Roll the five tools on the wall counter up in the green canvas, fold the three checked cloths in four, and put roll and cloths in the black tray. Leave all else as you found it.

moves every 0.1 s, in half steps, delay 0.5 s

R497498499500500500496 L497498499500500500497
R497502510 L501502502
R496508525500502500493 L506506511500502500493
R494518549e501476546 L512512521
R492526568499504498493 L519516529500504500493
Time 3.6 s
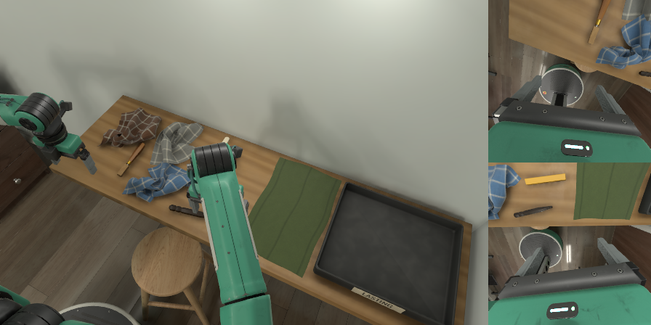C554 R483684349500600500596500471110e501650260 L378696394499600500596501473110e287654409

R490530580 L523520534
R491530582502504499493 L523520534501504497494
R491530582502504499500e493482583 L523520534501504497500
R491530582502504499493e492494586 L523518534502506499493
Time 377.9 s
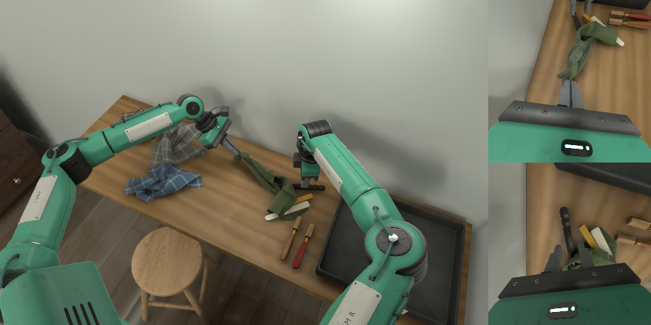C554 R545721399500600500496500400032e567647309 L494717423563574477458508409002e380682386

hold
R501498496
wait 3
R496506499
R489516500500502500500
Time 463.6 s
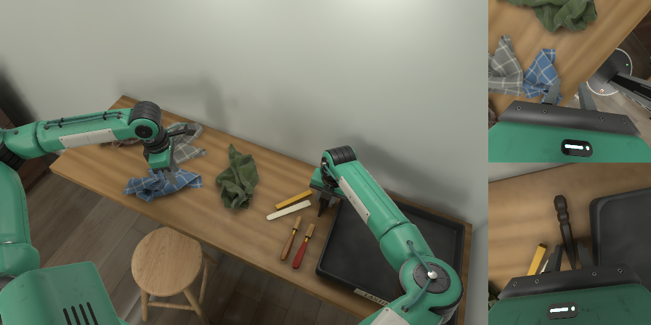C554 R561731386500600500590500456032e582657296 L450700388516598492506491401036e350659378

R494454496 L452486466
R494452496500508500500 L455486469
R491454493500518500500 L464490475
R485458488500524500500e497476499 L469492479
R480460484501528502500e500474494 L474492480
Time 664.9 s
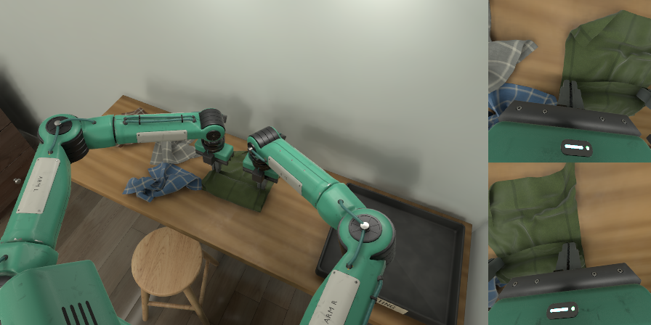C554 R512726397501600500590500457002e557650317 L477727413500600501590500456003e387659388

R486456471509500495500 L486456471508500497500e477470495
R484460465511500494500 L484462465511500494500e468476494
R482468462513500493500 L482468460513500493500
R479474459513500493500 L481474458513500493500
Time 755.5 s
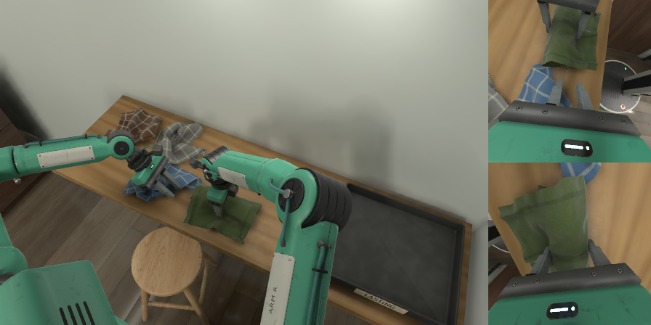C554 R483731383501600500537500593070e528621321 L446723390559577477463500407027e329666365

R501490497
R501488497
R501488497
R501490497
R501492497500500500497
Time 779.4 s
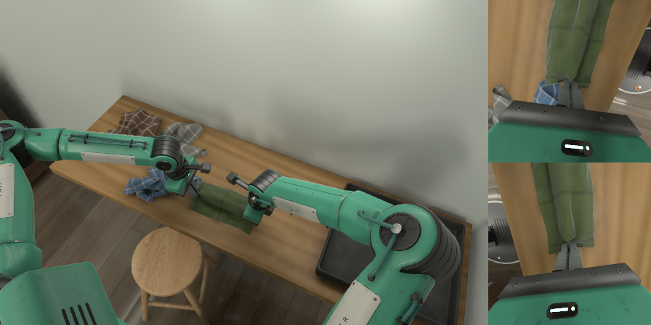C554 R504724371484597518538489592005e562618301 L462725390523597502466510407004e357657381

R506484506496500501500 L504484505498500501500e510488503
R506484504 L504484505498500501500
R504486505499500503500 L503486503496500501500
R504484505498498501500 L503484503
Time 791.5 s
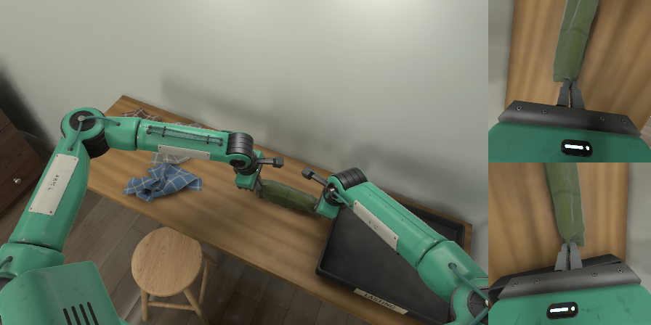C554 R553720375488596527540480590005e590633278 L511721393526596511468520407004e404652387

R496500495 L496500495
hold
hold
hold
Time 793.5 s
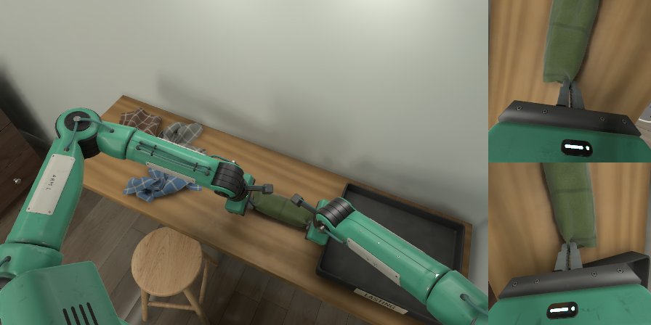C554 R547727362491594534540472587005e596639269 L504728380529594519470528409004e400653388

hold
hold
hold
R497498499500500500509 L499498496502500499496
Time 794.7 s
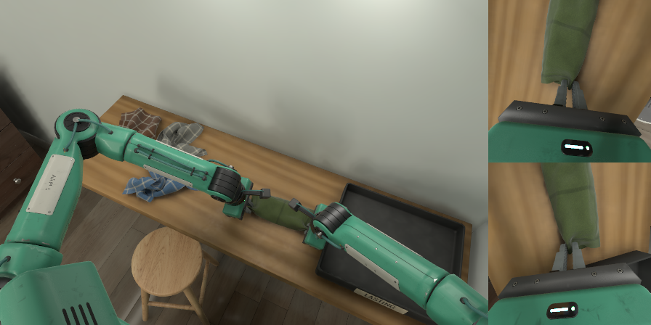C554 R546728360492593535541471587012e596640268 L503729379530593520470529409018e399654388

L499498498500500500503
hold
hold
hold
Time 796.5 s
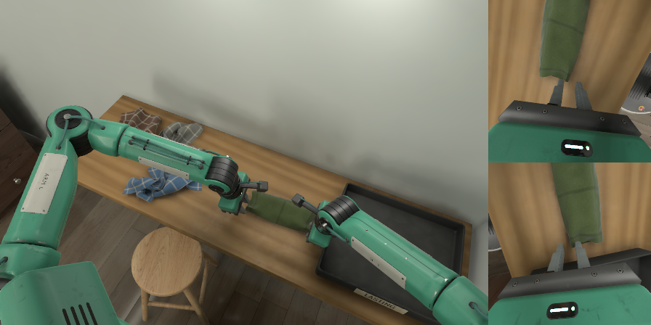C554 R546720355487596524539483590024e597637265 L499721376526596509467517407023e395650388

R495486491 L491490493
hold
hold
hold
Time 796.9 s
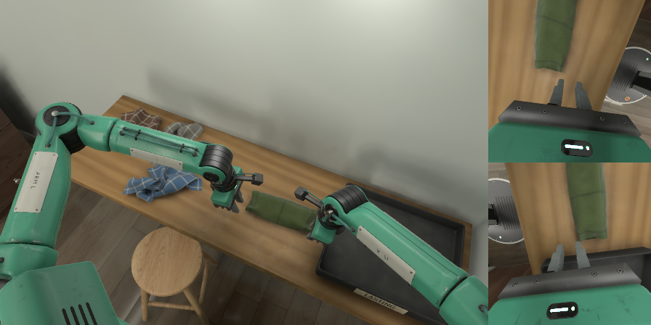C554 R544713351482597514537493593024e596634264 L495715373522598500465508407023e392648387

hold
hold
hold
R499500498 L499500498
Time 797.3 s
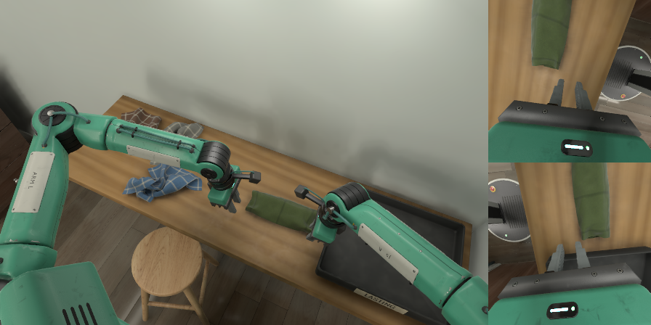C554 R544710349482598512537496593024e596633263 L493714372521598497464505407023e390648387

hold
hold
R497498499
hold
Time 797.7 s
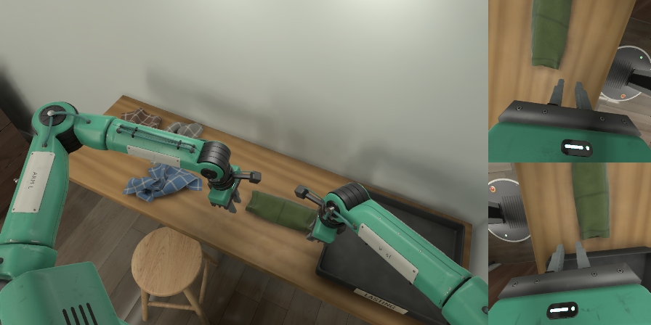C554 R544710349482598512537496593024e596633263 L493714372521598497464505407023e390648387

B500501500
B500508504
B500521510
B501536516
B501549521
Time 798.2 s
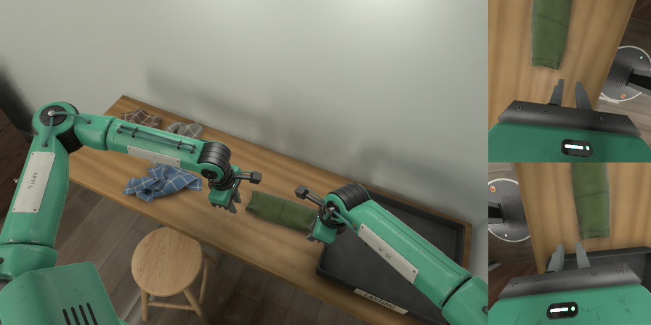C554 R544711349482598512537496593024e596633263 L493714372521598497464505407023e390648387

B501557525
B500560526
B500560526
B500554524
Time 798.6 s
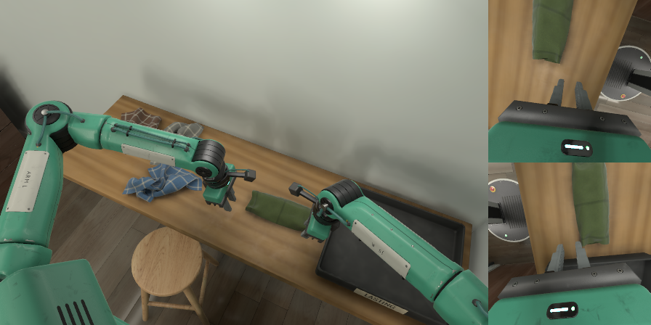C554 R538711353481597512535496594024e592633267 L487714375521598498466505406023e385648388

B500544520
B500531514
B501516507
hold
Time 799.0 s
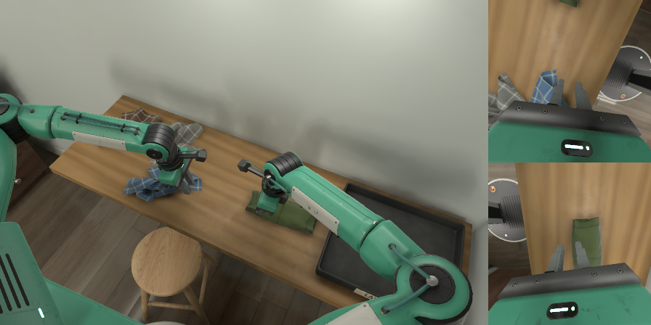C554 R507711371481598510528496596024e570633287 L455714389522598499473505404023e355648394

hold
hold
hold
hold
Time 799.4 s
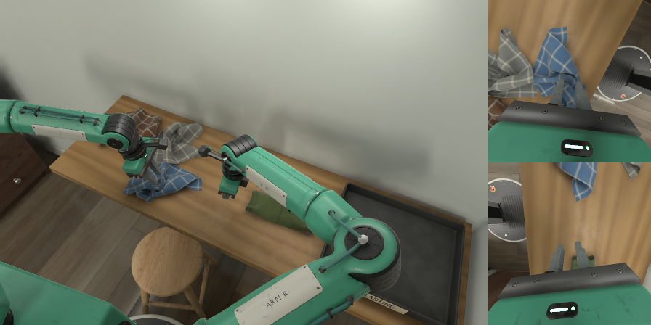C554 R484710382481598509523496597024e549633304 L431714397522598500478505403023e328648397

hold
L499498498
hold
hold
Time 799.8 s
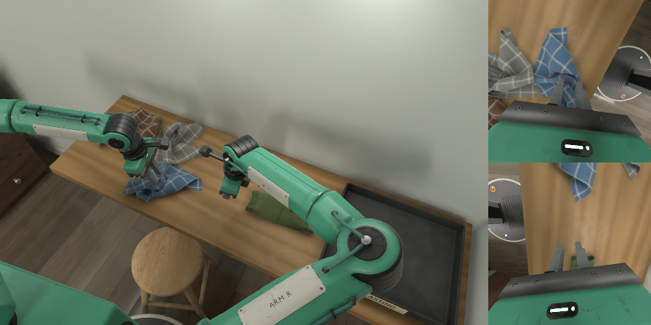C554 R486711382480598509523496597024e550633304 L433714397521598500478505403023e328648397

hold
R494498500499494498500 L496498501500498500500
R489498504501486496500 L494498506500494500500
R484500508500476494500 L491498510498492501500
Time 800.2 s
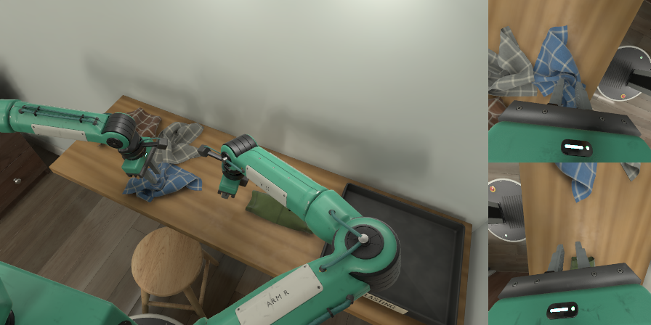C554 R485711382480598509523496597024e549633304 L432714397522598500478505403023e328648397

R480500509499470492500 L489500512498490501500
R480500509501466491500 L490500514498488501500
R478498510501466491500 L490500514498486501500
R480500509501466491500 L489498512499486503500
R480500509501466491500 L489498512499488503500
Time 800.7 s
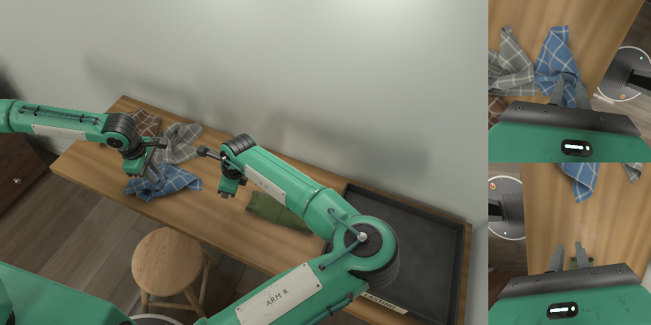C554 R484711382481598508519496598024e549633305 L432714397521598501480505402023e327648397

R482502509499466492500 L489498512498488501500
R482500510499466492500 L489500512498488501500
R482502510501466491500 L491500512498488501500
R482502509501468491500 L491500512499488503500
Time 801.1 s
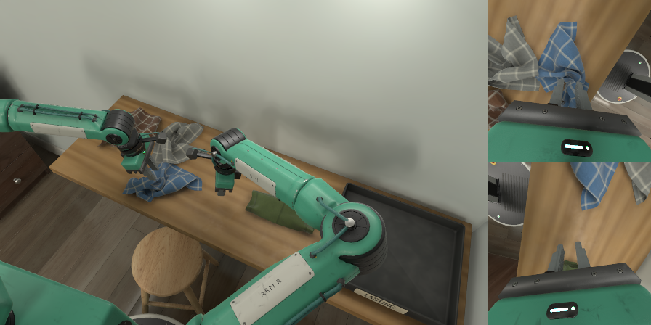C554 R481711385485599504495495600024e545633311 L430714401521598501488503401023e326648397

R484502508501468491500 L491500510499488503500
R484502510501466491500e476496528 L493500509498488501500
R484502510501466491500 L493500509498488501500
R484502510502466493500 L493500509498486501500
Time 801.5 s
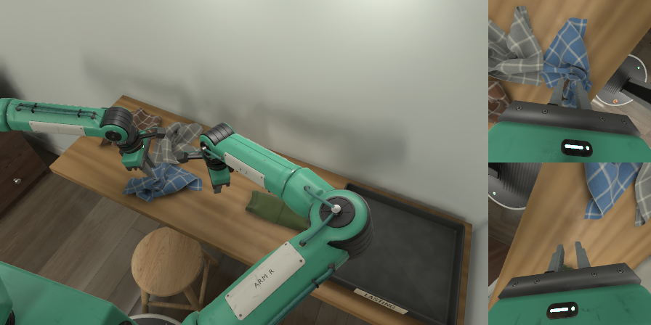C554 R476712387492600501467496594024e540633319 L428714404519598501498502400023e325648397

R484504510502466495500 L493500511498486501500
R484504510505466496500 L495500510500484500500
R484504510506468498500 L494502508500484500500
R484504510508466497500 L494504508500484500500e502496499
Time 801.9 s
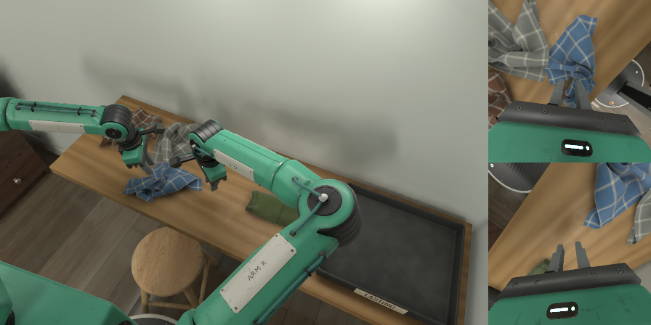C554 R473713389497600500448498585024e536632323 L426714406518598502506501400023e324648397

R484504510508466497500 L494504508500484500500
R484506510507466495500 L494504508500486500500
R487506511505466496500 L493506509500486500500
R486508509506466498500 L494508508500484500500
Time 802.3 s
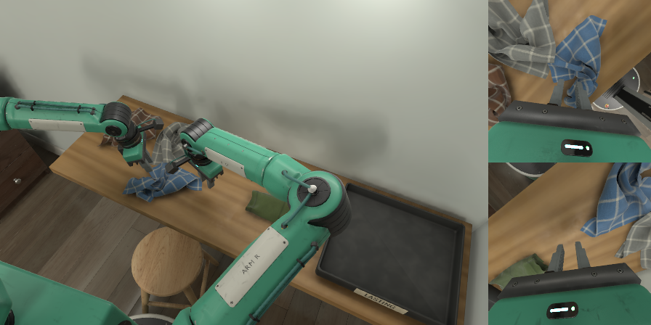C554 R470714392501600502428499570024e533632327 L425715409517598502516500401023e324648397

R486508509508466497500 L494510508500484500500
R486508509508466497500e493504509 L496510506502484499500
R486508509506466498500 L496510506502484499500
R486508509506468498500 L496508506500484500500
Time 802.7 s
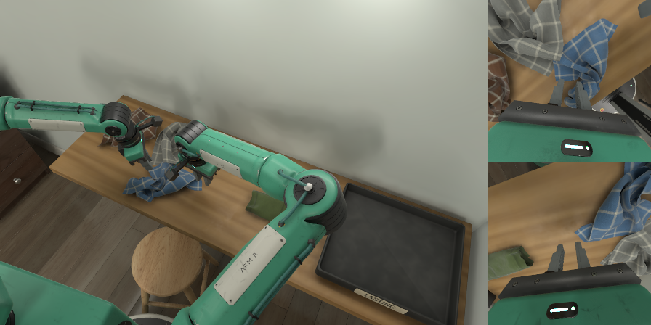C554 R467715394502600507413498550024e531634329 L424716411517598504527499404023e323647396

R490508508505470496500 L496508506500486500500
R491508505505474496500 L498508505500488500500
R493506505504480499500 L499506503500492500500
R494502502504486499500 L498504501500494500500
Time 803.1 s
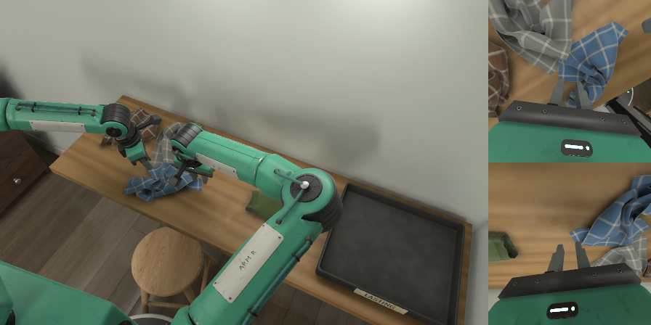C554 R464717397502599512404498526024e530635330 L423718413516598506538500408023e323648396

R498500501
hold
hold
R499504498 L499502498
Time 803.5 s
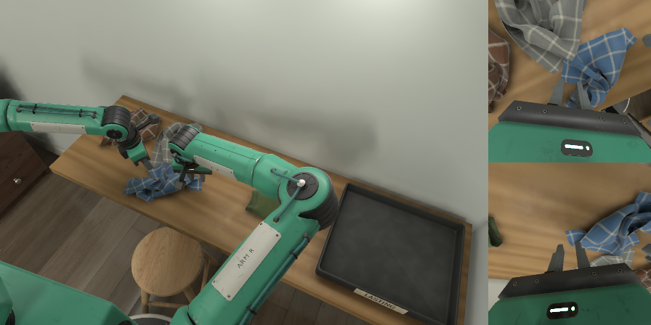C554 R462719399501599516400500505024e529637332 L422720414516598508548500412023e323649396

R499510498 L499508498
R499516498 L499516496
R497520499 L499520496
R497524497 L499522496
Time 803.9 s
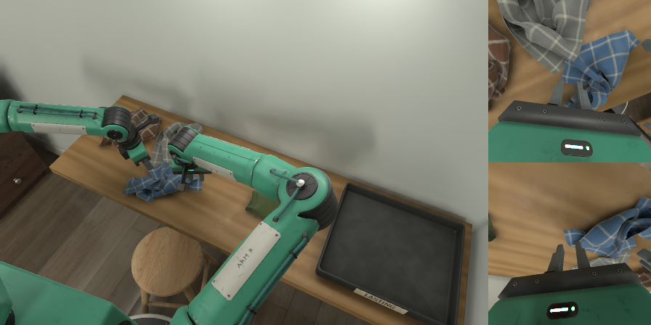C554 R461720399500598517400501498024e529637332 L422721415516598509550500413023e323649397

R497524497 L499520496
R497522499 L501520496e510508503
R497520499 L501520496e510508503
R499520498 L499520496e507506502
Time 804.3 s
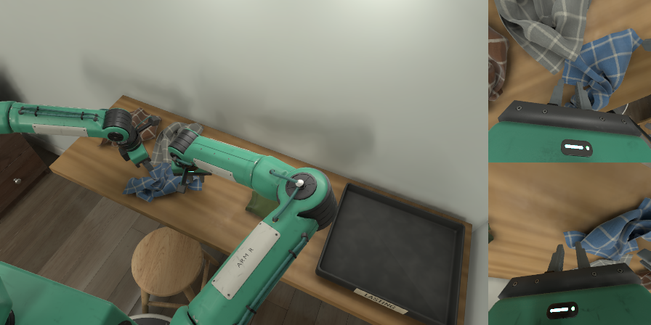C554 R461722400500598517400501499024e529638333 L422724415516598509550500413023e323650397

R499518498 L497518497e507508502
R499514498 L499510496e507508502
R497508499 L499506496e507508502
Le503508501
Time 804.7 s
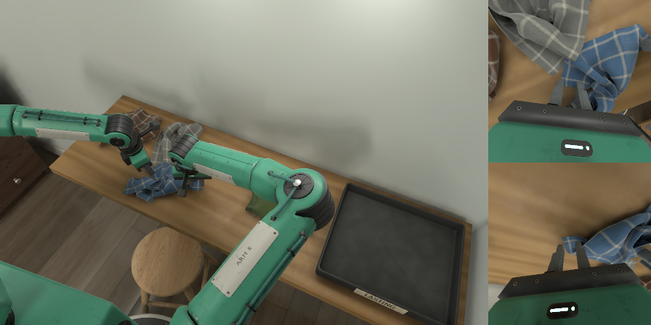C554 R461728400500598517400501499024e529641334 L422729414516598509550500413023e323653397

hold
hold
hold
R499504498500498500494 L501502497501500502494
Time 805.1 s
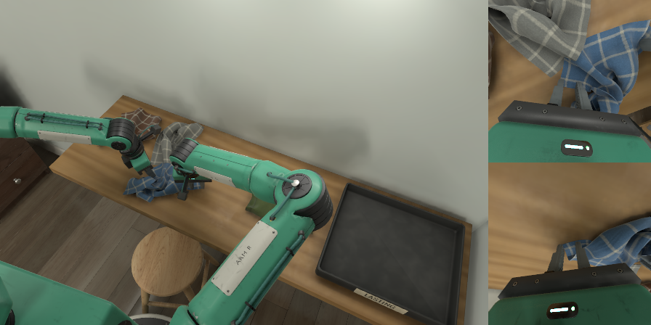C554 R460731400500598517400500499024e528643335 L422732414515598509550500413023e324653397

R497504497500500500490 L501502497501500502490
R497502497500500500500 L501502496
R497502497500500500493 L501502496500500500493
R497504497500500500493 L502502495500500500493
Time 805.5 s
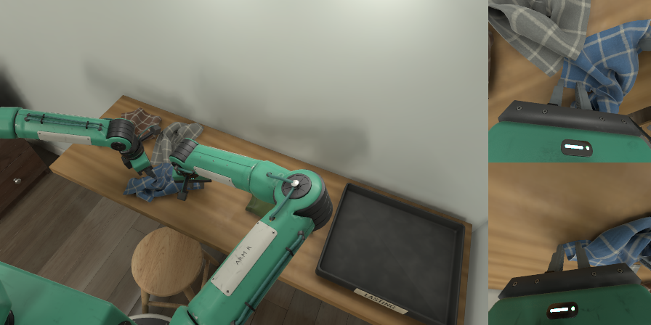C554 R460731400500598518400500499023e528643335 L422732414516598509550500413023e323654397

R497502499500500500495 L503502497500500500495
hold
R499504498
hold
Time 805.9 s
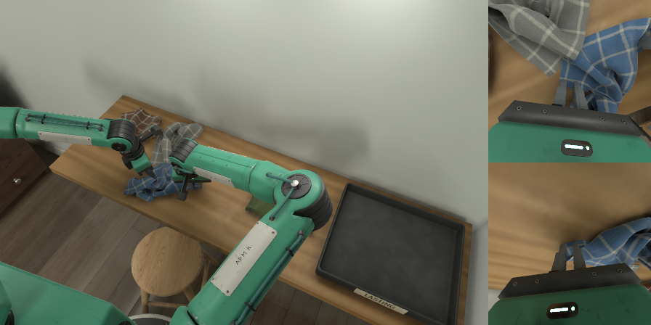C554 R460731400500598518400500498004e528643335 L422732413515598509550500413005e324654397

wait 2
R501500497496500499500 L499498498499500503500
R501496497494498500510 L499494498497500503510
R501492497492498501506 L500492500496502506506
R501490497491496499508 L501490502496504508508
R502492499489496498500 L501494502496504512500
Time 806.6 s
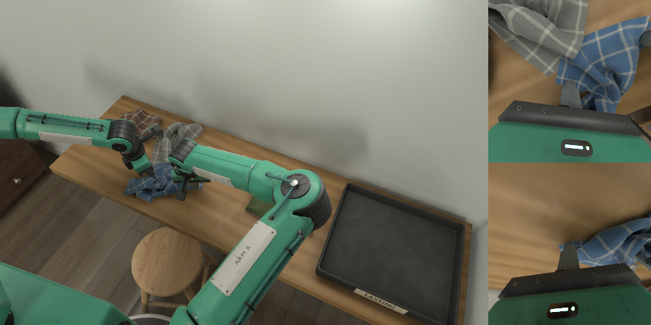C554 R459731400500598518400500498000e528643335 L422732413515598509550500413000e324654397

R503496501487496498510 L499498503494502513519
R501500502487496500500 L499498504493502511500
R501500502487496500504 L499498504495502510504
R503500501491498499500 L498498501496500508500
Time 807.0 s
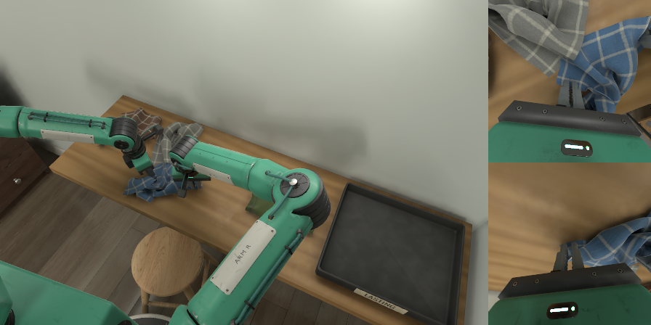C554 R459730400500599512400500496012e527643336 L422731413511599506549500413003e326653398

R503498501494500500500 L500498500498500505500
hold
hold
hold
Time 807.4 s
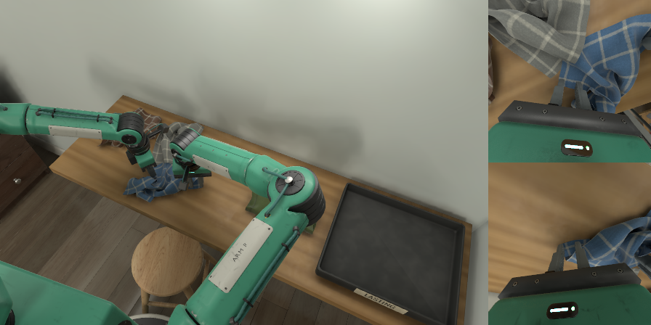C554 R460730400500600504400500494026e525644338 L422731414504600501547499412026e330653398

R499502498 L499502498
R499504498 L500504500
R499504498 L500504500
R500504500 L500504500
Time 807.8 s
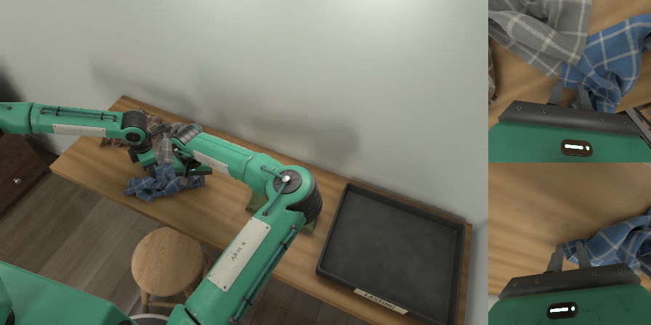C554 R460730401500600500400500493026e524645339 L422731415500600500547500412026e333652399

R501504497 L500504500
R501504497 L500504500
hold
hold
R499504498499500498496 L500502500500500500496
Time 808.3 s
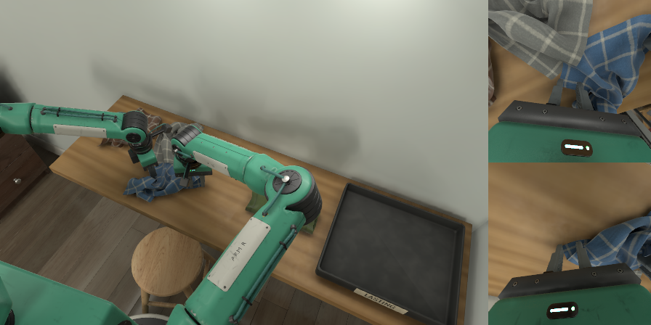C554 R460731401500600500400500493026e524646339 L422732415500600500547500412026e333653399

hold
R499502498 L499502498
R499502498500500500500
R499504498500500500496 L499502498500500500496
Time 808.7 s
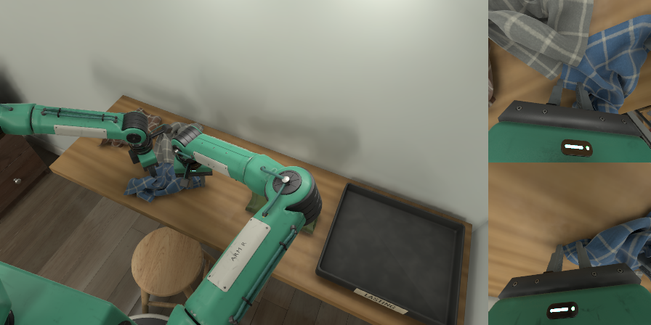C554 R460731401500600500400500493026e524646339 L422732415501600500547500412026e333653399

hold
R499502498500500500496 L499502496500500500495
L501502496
R500502500
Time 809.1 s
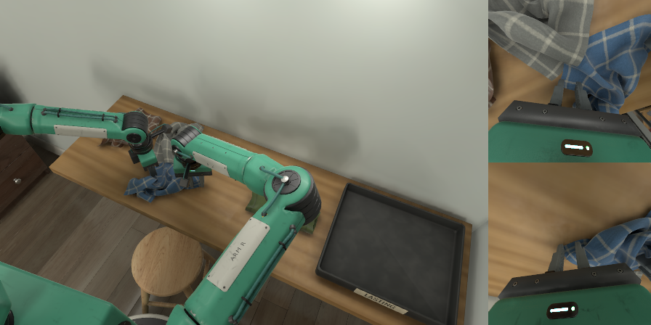C554 R460731401500600500400500493022e524646339 L422732415501600500547500412022e333654399

R500502500499500498496 L501502497501500502496
R497502499
hold
hold
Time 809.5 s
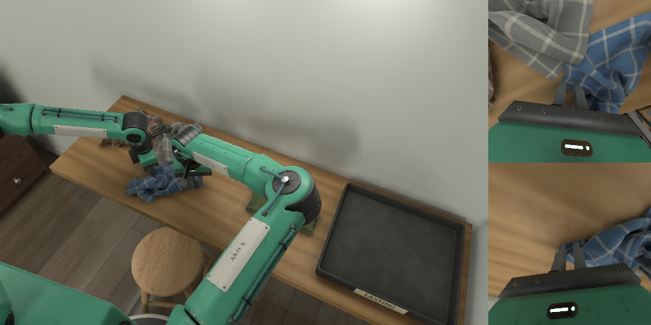C554 R460731401500600500400500493015e524646339 L422732415501600500547500412014e333654399

R499504498500500500490 L499502496500500500494
L501502496500500500494
R499502498e495500504 L501502496500500500495
Re493498505 L501502496500500500495
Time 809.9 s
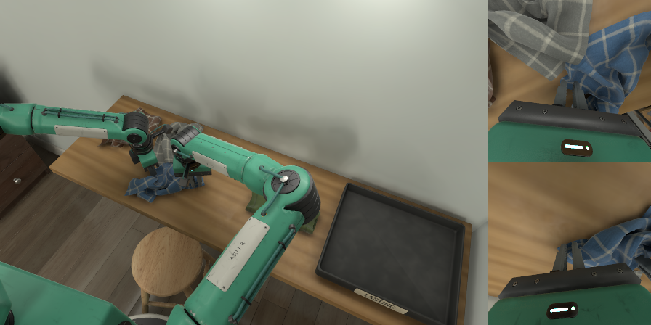C554 R460731401500600500400500493010e523646340 L422732415500600500547500412012e334653399

R497502499
hold
hold
hold
